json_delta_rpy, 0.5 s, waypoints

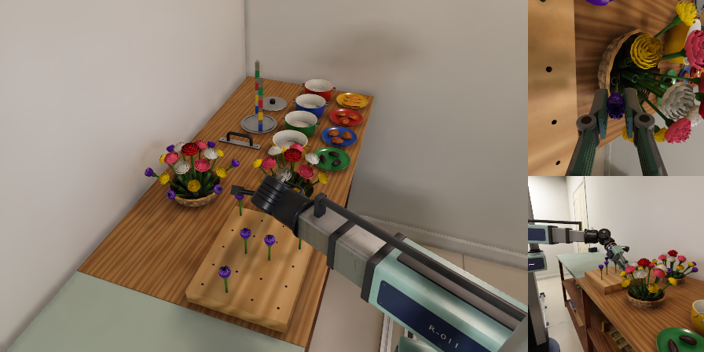R 480 553 62, 70 16 -69, 69 11 72, 16. Camera -258 335 773, 73 25 -64, 33 -94 1

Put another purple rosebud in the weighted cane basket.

{"arm": {"grip": 0.38}}
